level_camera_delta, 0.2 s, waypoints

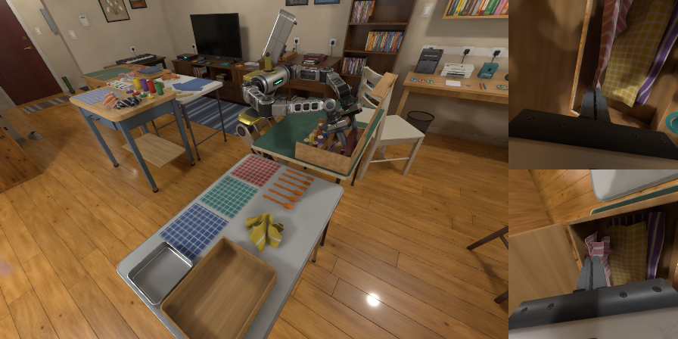R 411 597 897, 43 85 -31, -69 53 49, 2. L 512 599 1038, 32 84 -44, -69 53 50, 2. Base. Camera 728, -4 63 77, 100 7 0

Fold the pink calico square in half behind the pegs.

R493503506501500502501 L492503506501500501498
